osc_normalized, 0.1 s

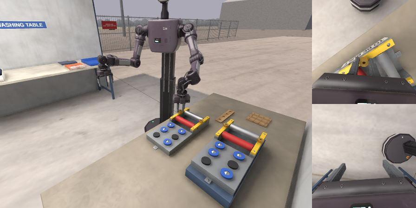R 490 -393 166, 0 0 -100, -93 38 0, 110. L 565 306 79, 0 0 -100, -43 90 0, 27. Base. Camera 1457 474 619, -81 -33 -48, -37 93 0

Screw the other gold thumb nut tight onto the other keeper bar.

[0.000, 0.000, 0.000, 0.000, 0.000, 0.000, -1.00, 0.000, 0.000, 0.000, 0.000, 0.000, 0.000, 0.24, 0.000, 0.000, 0.000]
